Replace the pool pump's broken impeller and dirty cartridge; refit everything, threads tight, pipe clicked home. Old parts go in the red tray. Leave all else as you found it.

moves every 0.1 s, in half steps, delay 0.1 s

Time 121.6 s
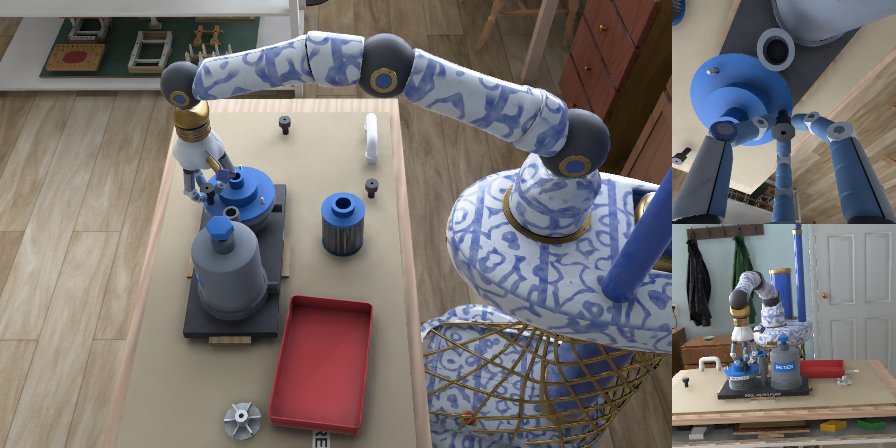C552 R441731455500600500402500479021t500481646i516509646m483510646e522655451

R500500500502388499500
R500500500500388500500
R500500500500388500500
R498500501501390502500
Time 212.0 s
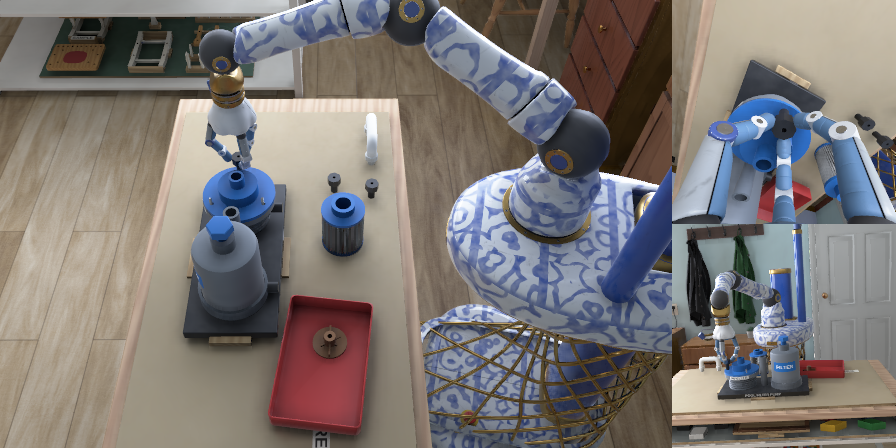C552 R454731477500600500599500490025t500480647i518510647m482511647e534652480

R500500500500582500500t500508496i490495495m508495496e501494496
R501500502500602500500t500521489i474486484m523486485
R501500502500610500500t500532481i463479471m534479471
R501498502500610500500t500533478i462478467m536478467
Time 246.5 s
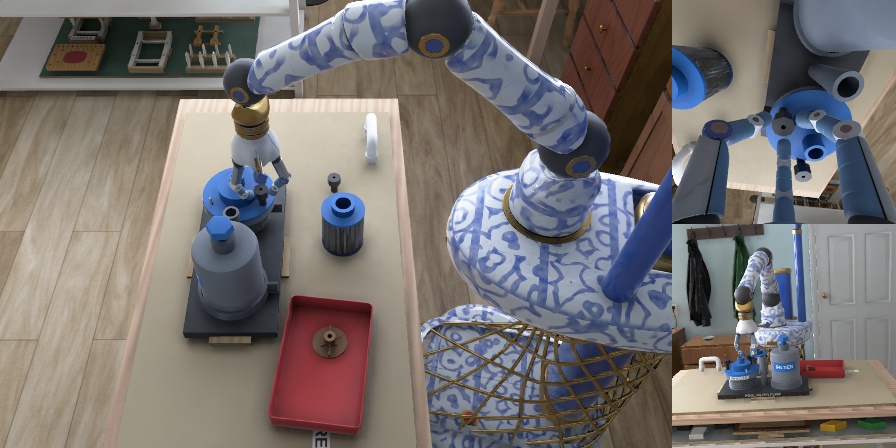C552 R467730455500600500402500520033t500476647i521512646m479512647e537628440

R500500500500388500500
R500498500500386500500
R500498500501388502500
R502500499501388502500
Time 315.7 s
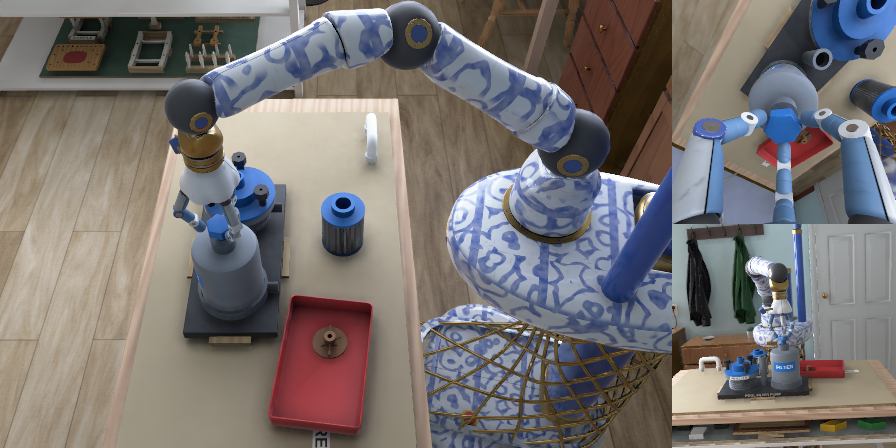C552 R454709417500600500600500503048t500467647i527517646m472516646e529639448

R500498500500614500500i502500500
R500500500500614500500
R502500499500614500500i501500500
R502500499500614500500
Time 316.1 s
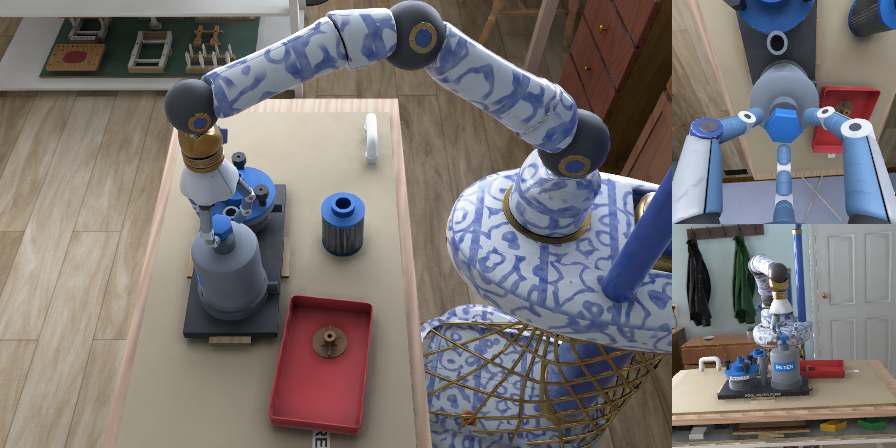C552 R454709417500600500575500434051t500466647i529517646m471517646e530637445

R500498500500614500500
R500498500500614500500e503496489
R501500502500616500500
R501500502499616498500
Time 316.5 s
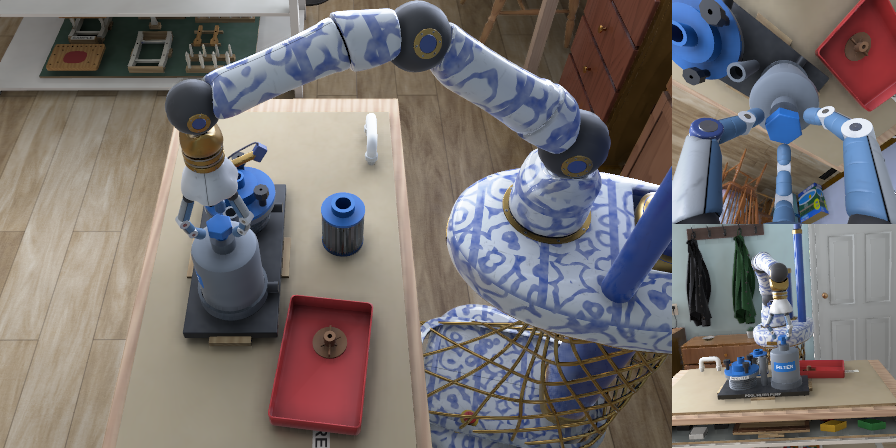C552 R454709417500600500498500400052t500466647i529517647m471517646e531635442

R500498500500614500500
R500500500500616500500
R500500500498614501500
R500500500498614501500
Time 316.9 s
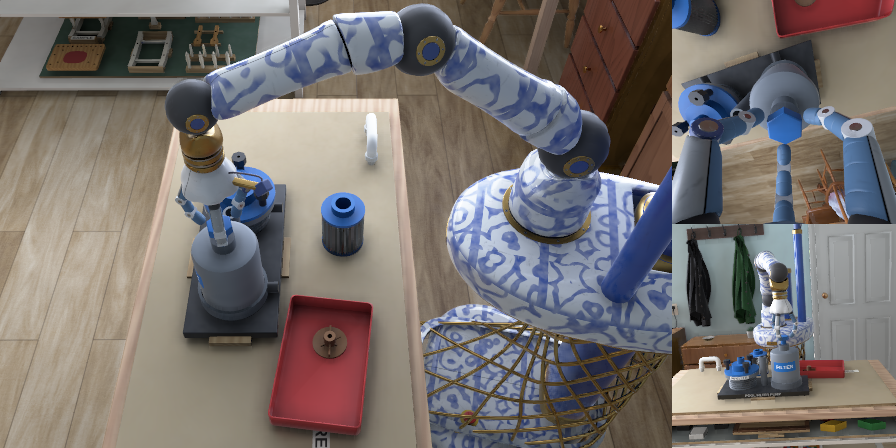C552 R454709417500600500415500448052t500466647i529517647m471517646e533634437

R500498500500616500500
R500498500500614500500
R500500500500614500500
R501500502499616498500
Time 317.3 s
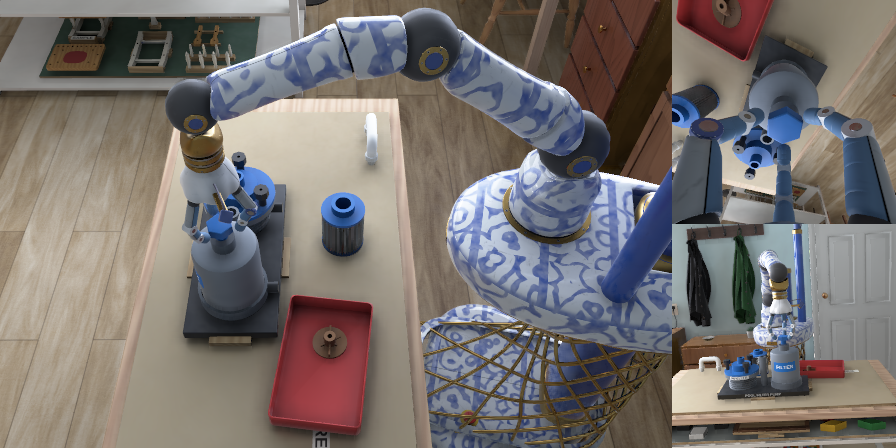C552 R454709417500600500405500532052t500466647i529517647m471517646e533633432

R501500502499616498500
R500500500500614500500
R502498499500612500500
R502498499500614500500
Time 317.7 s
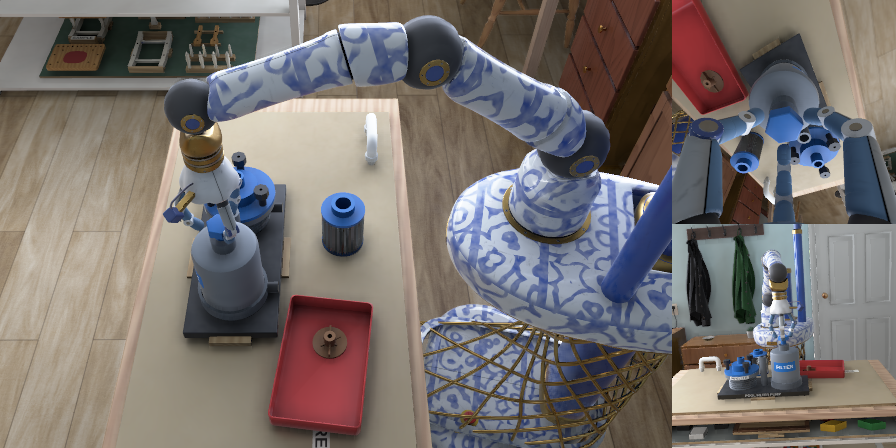C552 R454709417501600500465500594052t500466647i529517647m471517646e534633428

R500500500500614500500
R500502500500616500500
R500500500500614500500
R500500500500616500500
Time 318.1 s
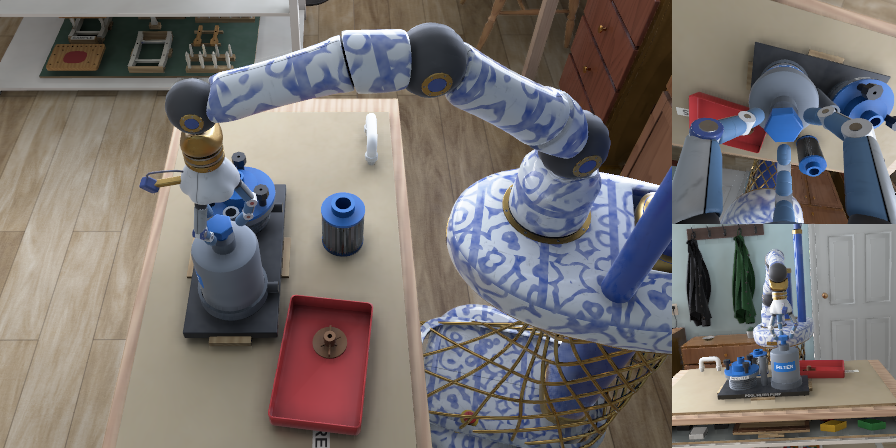C552 R455709417500600500539500592052t500466647i529517647m471517646e535633425

R500500500500614500500
R500500500500608500500
R501500502499584498500
R503502501499558498500e501520451
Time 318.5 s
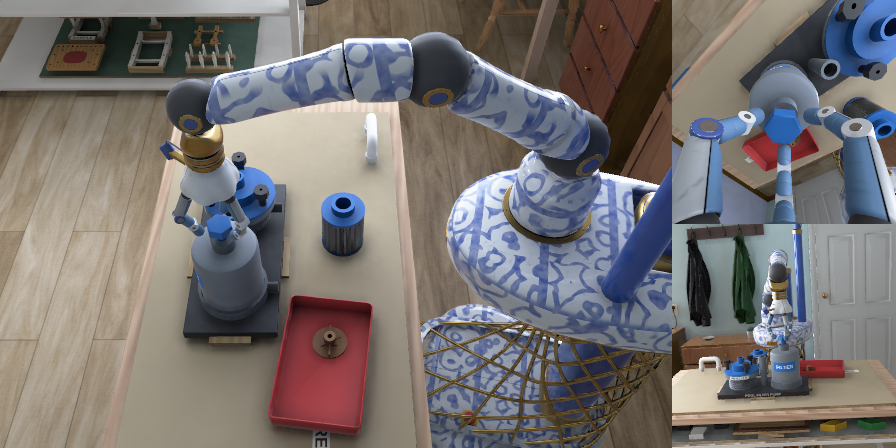C552 R454710417500600500595500530052t500466647i529517647m471517646e535634420

R503504501499546498500e499542414
R498496494501532502500e499542427
hold
hold
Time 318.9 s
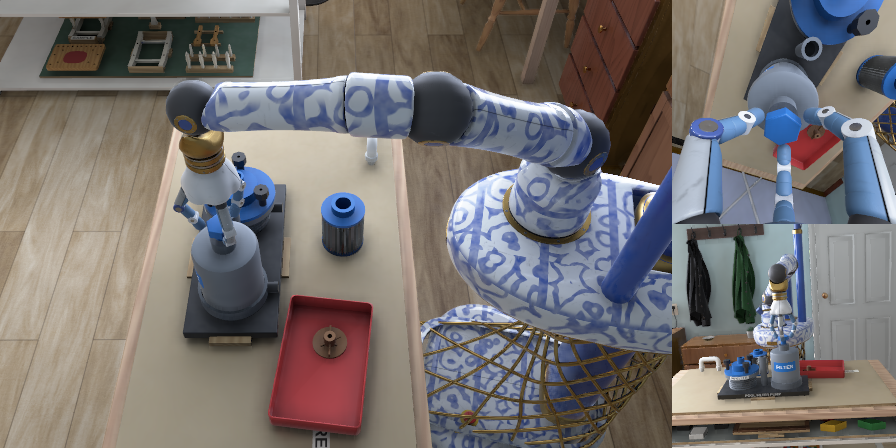C552 R455710417500600500600500493052t500466647i529517647m471517646e535640407

hold
hold
hold
hold
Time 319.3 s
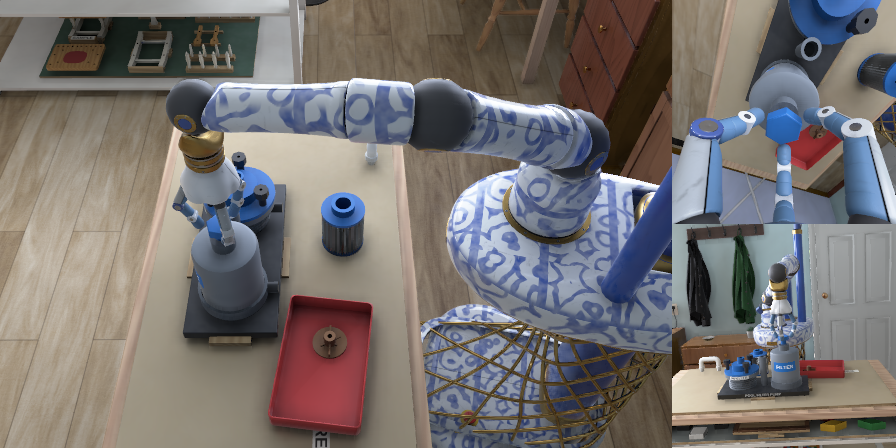C552 R454710417500600500600500493052t500466647i529517647m471517646e535641407

R501502502
hold
R500500500
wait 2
R500500500t500503500i497498500m503498500
R500502500500498500500t500505500i496497500m504498500
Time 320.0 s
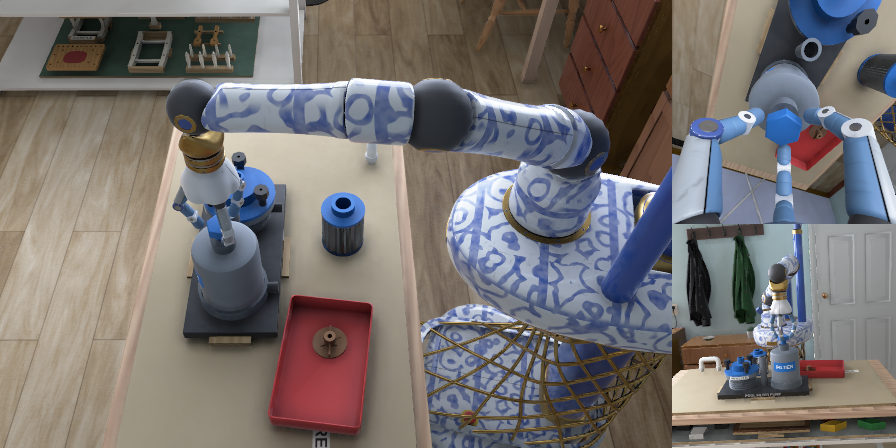C552 R454710417500600500600500493051t500467646i529517647m471517647e535641407

Rm504498500
Rt500505500i496498500m504498500
Rt500505500i496498500m504498500
R500498500500494500500t500499500i496498500m504497500
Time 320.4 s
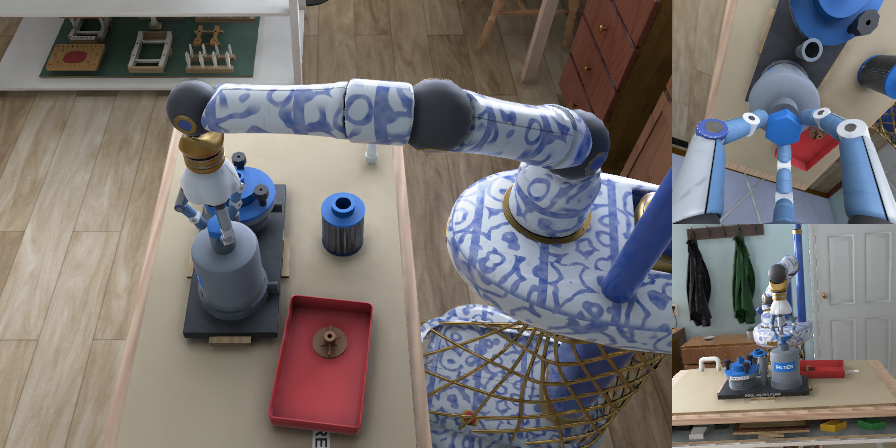C552 R454710417500600500600500494041t500471647i525514647m475515647e535641407

R500498500500470500500t500499500i496498500m499500500
R500500500500440500500t500508497i491495496m509494496
R501500502500412500500t500516494i483490491m518490491
R500498500501394502500t500522491i476485486m525486486
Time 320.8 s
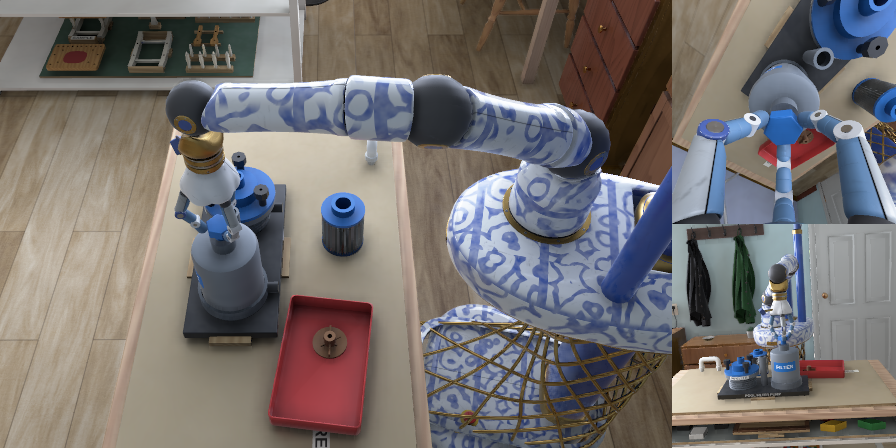C552 R454710417501600500594500535034t500474646i520513646m478512646e535640409

R500496500501386502500
R502496499500386500500e499492511
R500496500500386500500
R502496499501384502500
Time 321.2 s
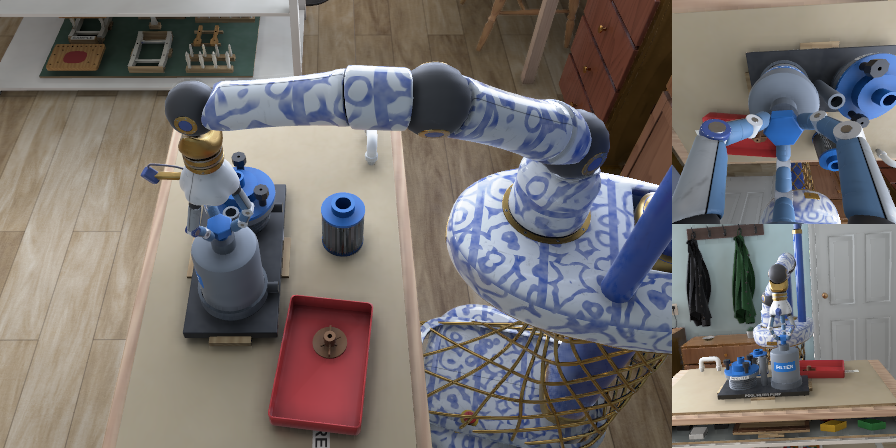C552 R454710417501600500543500590033t500475646i520513646m478512645e535638411

R503496501501386502500
R503496501500386500500
R503496501500386500500
R503496501500386500500
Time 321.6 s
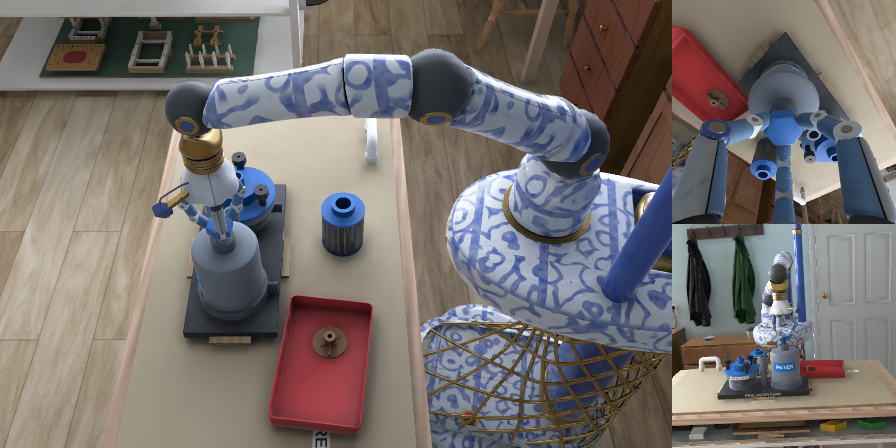C552 R454710417500600500458500591033t500475646i520513646m479512645e535636415

R503496501500384500500
R503496501501384502500
R503496501501386502500i478484486m523488487
R501496502500384500500
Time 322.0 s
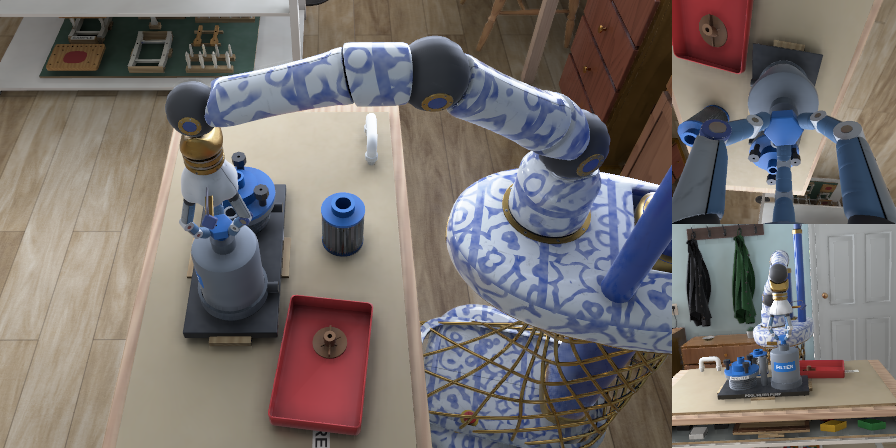C552 R454710417500600500403500525033t500476646i520514646m479512645e535634420

R501496502500386500500e498500513
R501496502500386500500
R501496502500388500500
R501496502501384502500
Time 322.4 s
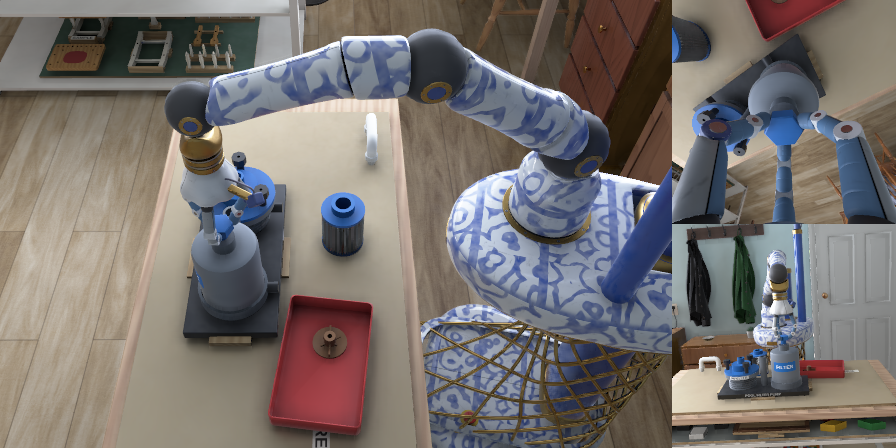C552 R454710417501600500425500434033t500475646i521513646m479513645e534633424

R501496502501384502500
R500496500500384500500
R500496500500386500500
R500496500501384502500
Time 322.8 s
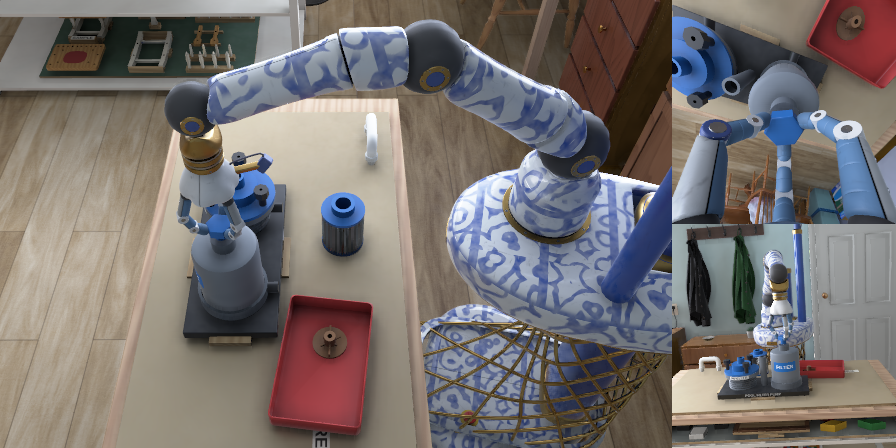C552 R454710417501600500504500400033t500476646i521513646m479513645e534633429

R500496500501386502500
R500494500500384500500
R500494500500386500500
R500496500500386500500
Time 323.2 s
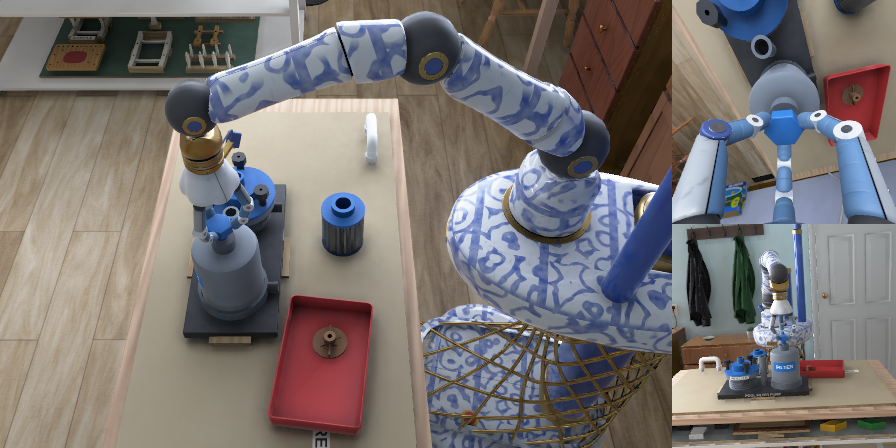C552 R454710417500600500573500431033t500476646i521513646m479513645e533633432

R500496500500388500500
R500494500498392501500
R502496499498414501500
R504498499500440500500e490514545
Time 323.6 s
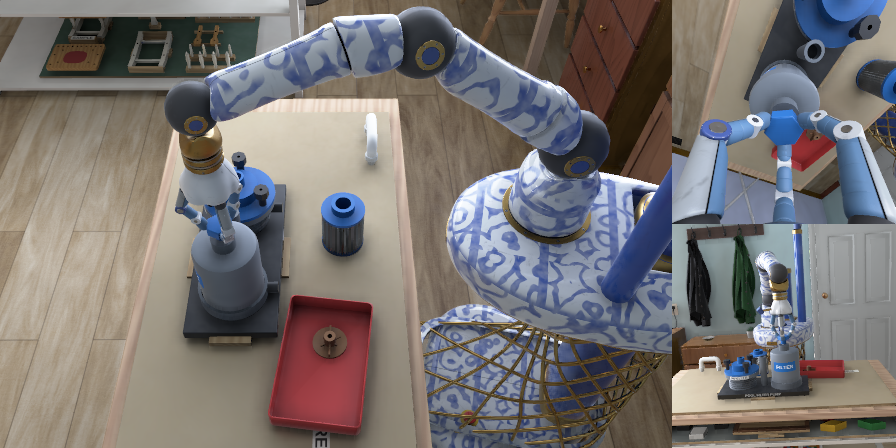C552 R454710417500600500600500507033t500476646i521513646m479513645e532634437

R504500499502454499500e477540579
R501496502500470500500t500517492i479487488m520490490e480542568
R501496502498488501500t500519491i476486486m522489488
Rt500517493i479486488m521490490
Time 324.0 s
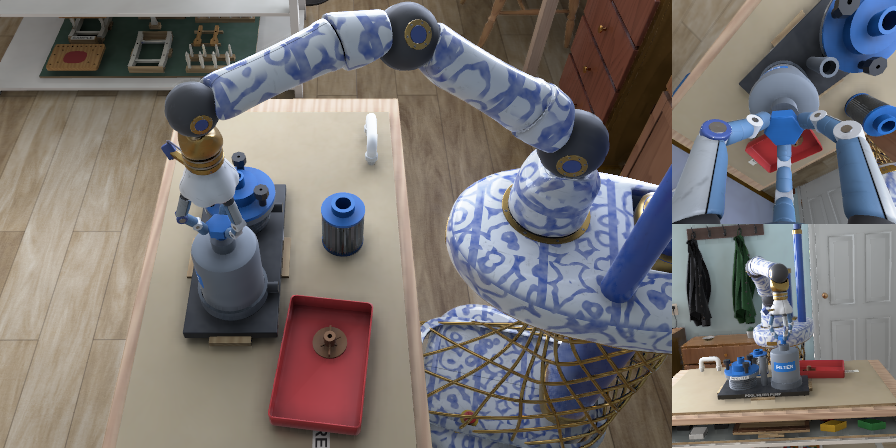C552 R454710416500600500594500535033t500475646i520513646m479513645e529640449

Rt500519492i477485486m523488488
R500500500500500500500t500519491
hold
hold
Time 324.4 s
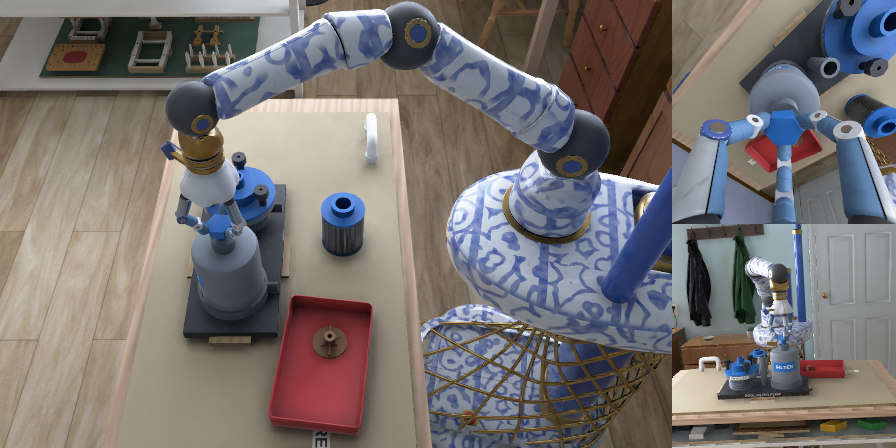C552 R454710416500600500593500536033t500475646i520513646m479513646e529641450

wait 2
R501496502t500510496i487491494m514493494
R501496502500502500500t500501500i499499500m501499500
Rt500499500i501500500m499500500
Rt500499500i501501500m499501500
R500496500t500499499i501501499m499501499
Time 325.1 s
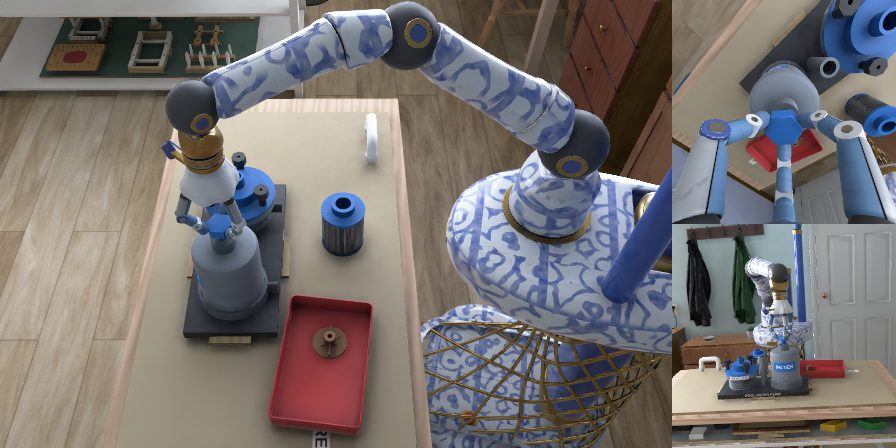C552 R454710417500600500594500535036t500474646i522514647m477513646e529640450

R500496500500506500500t500498499i502501499m499501499
R502498499499530498500t500494500i506503500m495503500
R500500500499556498500
R500500500500582500500i505502501m496502501
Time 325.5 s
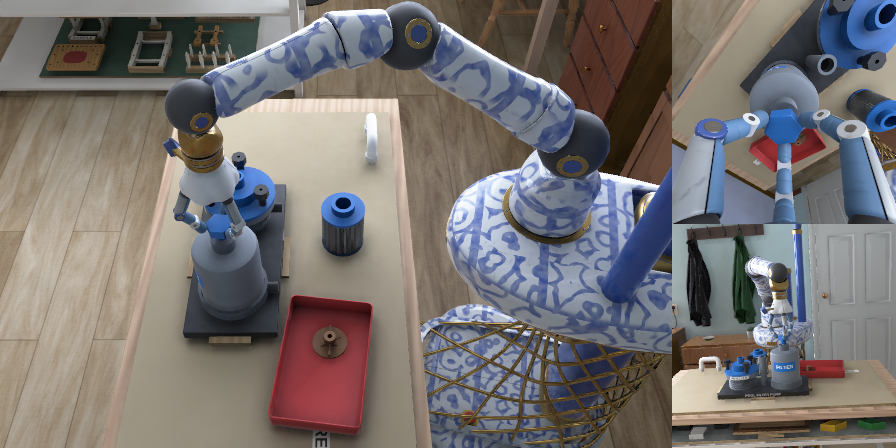C552 R454709417500600500597500525042t500471646i524515646m475515646e529640449

R500498500500600500500
R501498502500608500500i502500500
R500500500500608500500
R502500499500606500500t500499500
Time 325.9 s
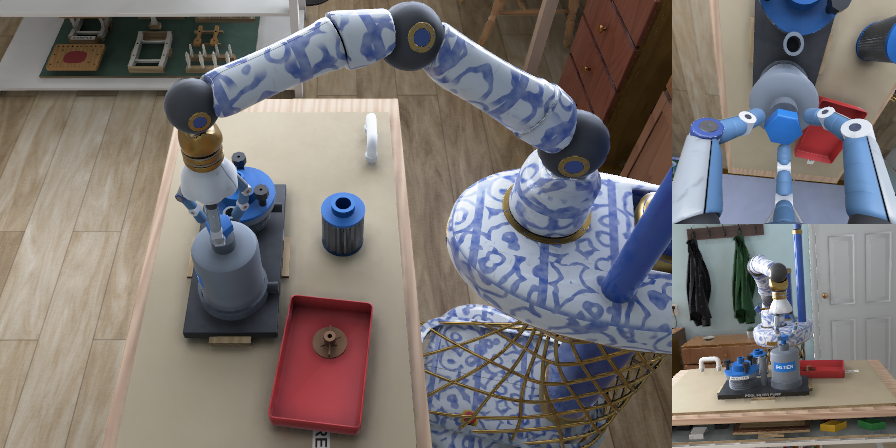C552 R454709417500600500590500456050t500467646i529517647m471517646e530638446

R502500499500608500500
R500498500500608500500
R500498500500608500500
R500500500499608498500
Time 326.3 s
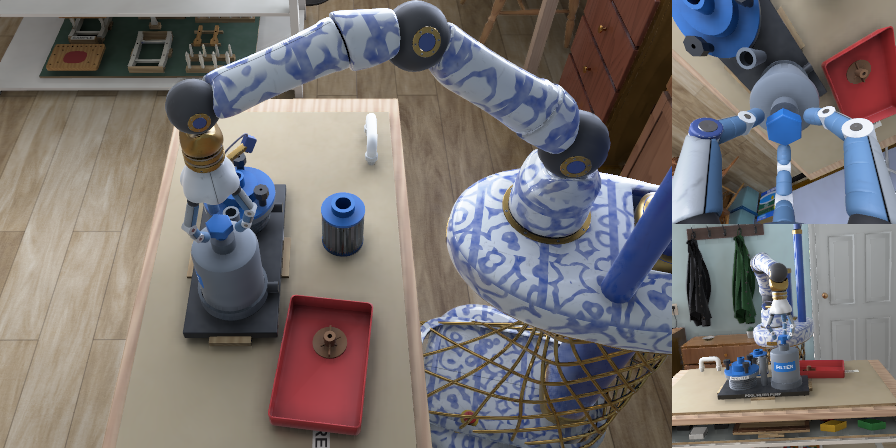C552 R454709417500600500519500402051t500466646i529517646m471517646e531635441

R500500500499610498500
R500498500500608500500
R500498500500608500500
R501500502500608500500
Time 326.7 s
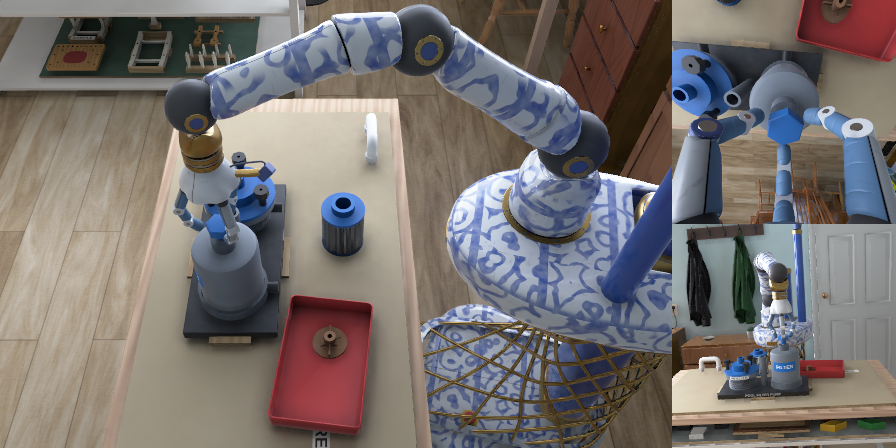C552 R454709417500600500448500414051t500466646i529517646m471517646e532634438

R501500502500608500500
R502500499500608500500e503496489
R500500500500608500500
R500500500500610500500
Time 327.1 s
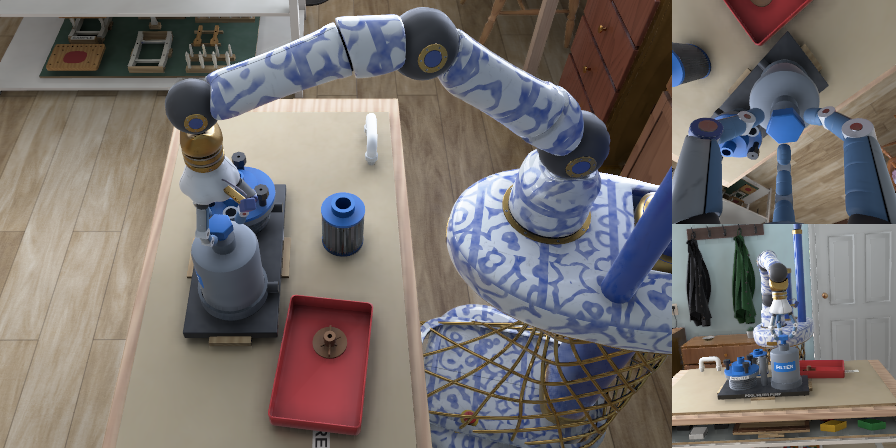C552 R454709417500600500402500480051t500466646i529517646m471517646e533633435

R500498500500608500500
R500498500500606500500
R501500502500606500500
R501500502498608501500
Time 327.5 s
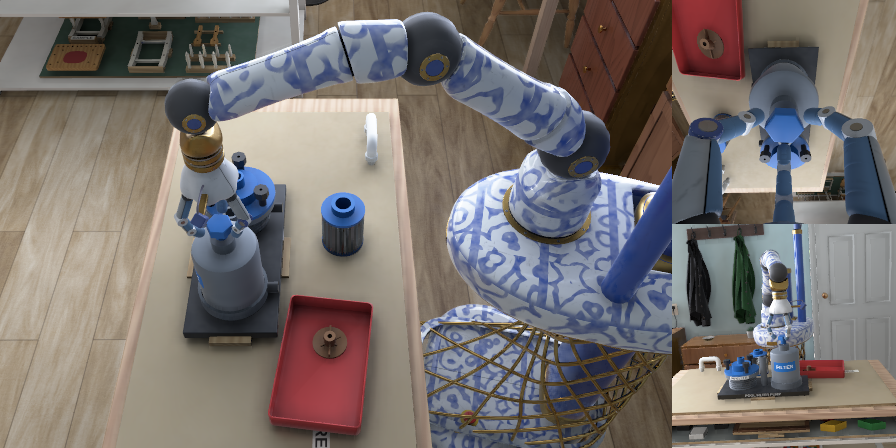C552 R454709417500600500426500567051t500466646i529517646m471517646e534633430

R500500500498608501500
R500500500500608500500
R500500500499610498500
R500500500499606498500
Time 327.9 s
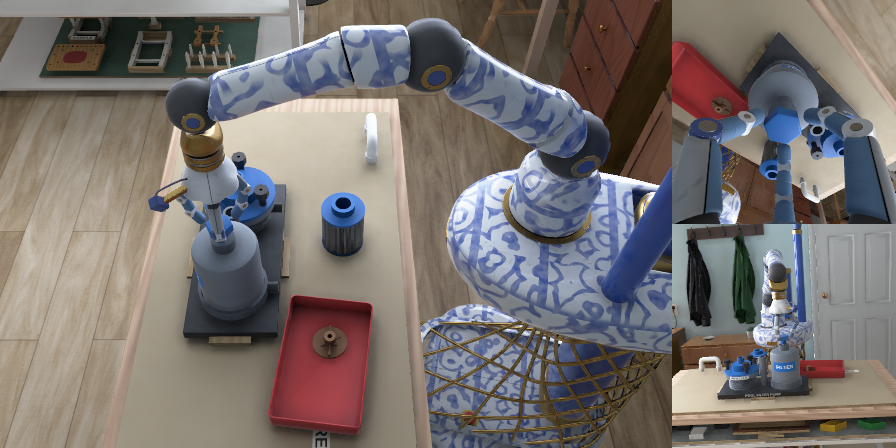C552 R454709417500600500490500599051t500466646i529517646m471517646e534633427

R500500500500608500500
R502500499500608500500
R502498499500608500500
R501500502500608500500
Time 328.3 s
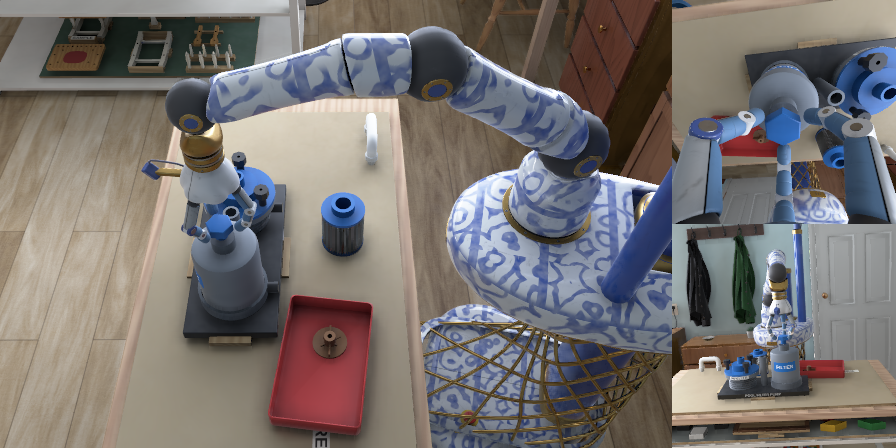C552 R454709417500600500566500575051t500466646i529517646m471517646e535633423

R500500500499604498500
R500502500499580498500e500516460
R501504502501556497500e500534429
R502502499502544499500e496554411
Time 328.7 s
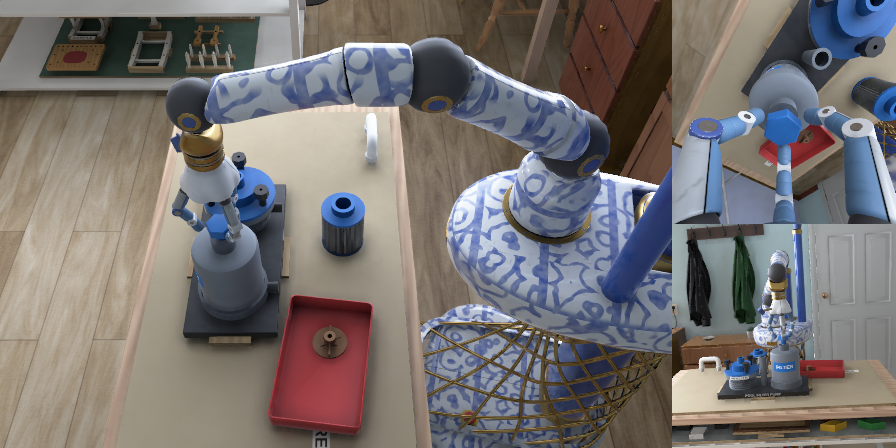C552 R455710418501600499600499505051t500466646i529517646m471517646e535637413

R499496498501528502500e495550432
R497494499
hold
hold
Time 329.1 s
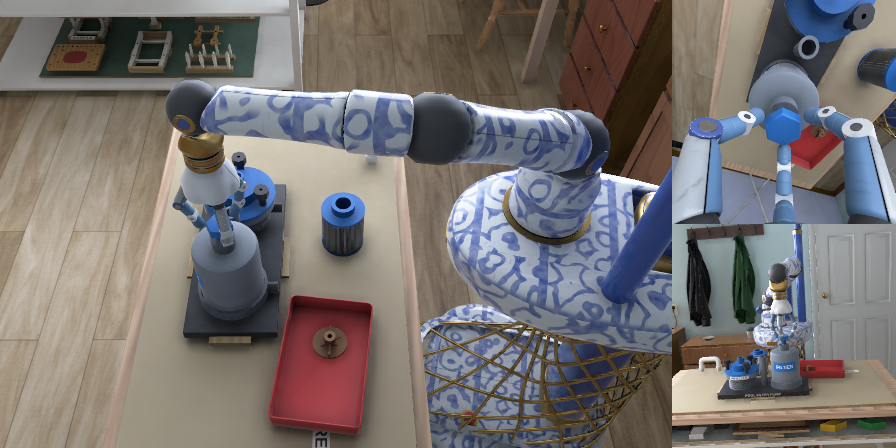C552 R454710417500600500599500488051t500466646i529517646m471517646e535644404

R501500502500498500500m501500500
Rt500504500i496498500m504498500
R500500500
Rt500504500i496498500m504497500
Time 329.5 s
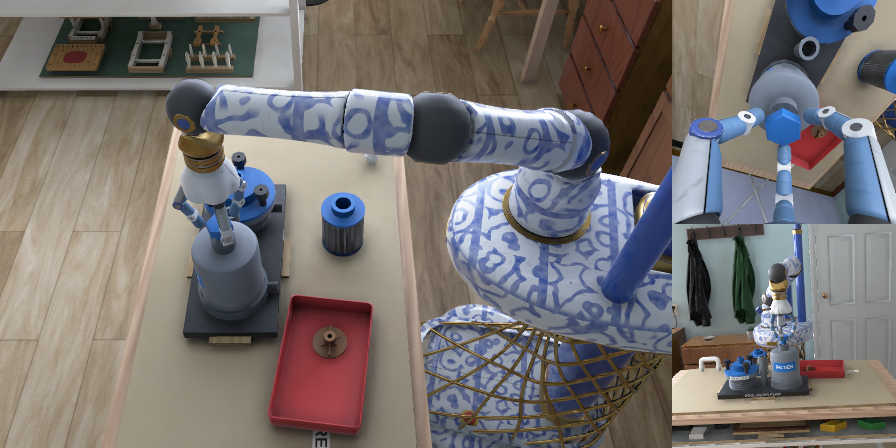C552 R454710417500600500599500489048t500468646i528516646m473516646e535643404

Rt500504500i496498500m504497500
R501500502500494500500t500504500i496498500m499500500
R501500502500470500500t500499500i496497500m499500500
R500500500500442500500t500504499i496497499m507496498
